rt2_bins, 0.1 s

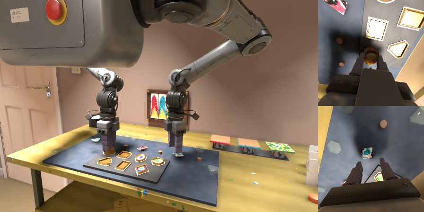R 348 -170 67, 0 0 -100, -75 -66 0, 51. L 271 106 56, 0 0 -100, -100 -1 0, 39. Base. Camera -350 -341 387, 92 33 -20, 34 -94 2

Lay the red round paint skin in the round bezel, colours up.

0 132 126 124 128 128 124 117 128 128 128 128 128 128 151 128 128 128
